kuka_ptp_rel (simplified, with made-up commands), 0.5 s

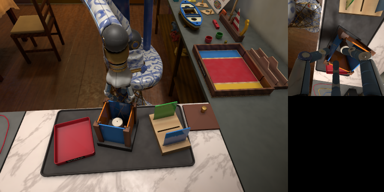R joints -93 -31 -95 98 -32 80 36, 432 -179 209, 0 0 -100, 84 -54 0, 36, tips 0 -26 146, 22 13 146, -22 13 147. Torso joints 486. Base. Camera 868 -285 737, -59 27 -76, 39 92 3

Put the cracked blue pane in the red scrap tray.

PTP_REL {A1 1.31, A2 -0.58, A3 -0.08, A4 0.18, A5 -0.21, A6 -0.40, A7 -0.96}
